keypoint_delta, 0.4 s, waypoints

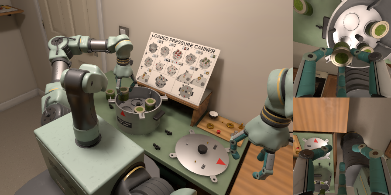R 301 444 349, 0 100 0, -90 0 -44, 59, tips 0 -38 146, 32 19 146, -32 19 146. L -95 568 877, -1 100 0, 99 1 15, 50, tips 0 32 146, 29 -18 146, -29 -18 146. Base. Camera 771, 2 57 82, 100 -4 0

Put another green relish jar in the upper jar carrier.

R499500501505500501497500497t500500500i500500500m500500500 L509550491487499496516500501t500469485i463522477m536524477 B500500500
